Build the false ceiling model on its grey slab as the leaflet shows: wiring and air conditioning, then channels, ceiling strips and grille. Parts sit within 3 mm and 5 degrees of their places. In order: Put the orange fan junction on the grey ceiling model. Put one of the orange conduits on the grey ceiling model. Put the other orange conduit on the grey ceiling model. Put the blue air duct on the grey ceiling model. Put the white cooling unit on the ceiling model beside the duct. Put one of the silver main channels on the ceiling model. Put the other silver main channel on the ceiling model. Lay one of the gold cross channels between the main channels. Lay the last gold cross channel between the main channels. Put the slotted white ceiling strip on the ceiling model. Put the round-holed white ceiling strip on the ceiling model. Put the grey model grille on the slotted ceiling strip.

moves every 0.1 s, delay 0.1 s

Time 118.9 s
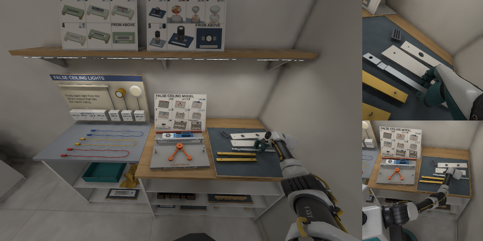C536 R631662384495600502506498600016t515532624i522563625m505563624r490540566l479539560e594600289

Rt501508500i499495499m499495499
Rt501509498i499495498m499495498
Rt500512497i499494498m500494498
Rt500512497
Rt499512497
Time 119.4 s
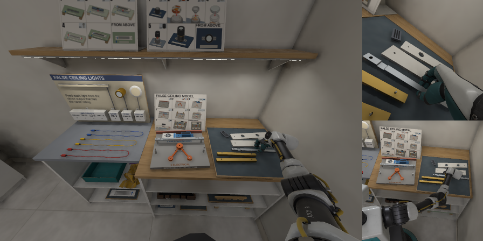C536 R631662384495600502506498600012t515534625i521561624m503561623r490540566l479539560e594599289

Rm501494497
Rt499513496
hold
hold
R499491498
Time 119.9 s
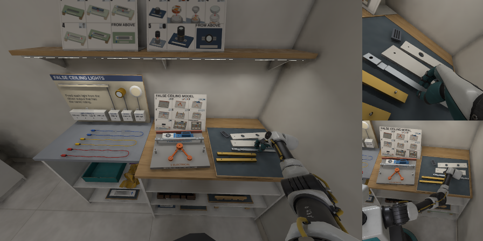C536 R631662384495600502506498600012t515535625i521561624m504561623r490540566l479539560e594599289

R499485498
R498481498
R497481498
R497487498
hold
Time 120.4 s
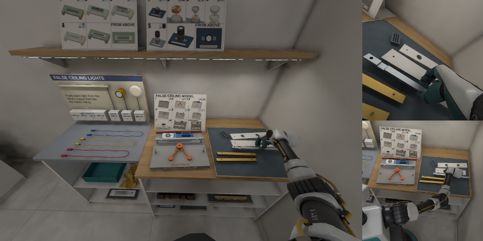C536 R630656384495600502506498600012t515535625i521561624m504561623r490540566l479539560e597599286

hold
hold
hold
R497491498
R494484498
